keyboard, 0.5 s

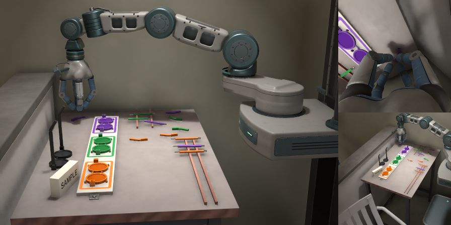R -312 438 1448, 0 100 0, -31 0 95, 19, tips 0 -19 158, 19 0 157, 0 19 158, -19 0 157. Base. Camera 494, 0 31 95, 100 0 0

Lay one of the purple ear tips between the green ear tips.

> a12 f26 w6 e1 x1
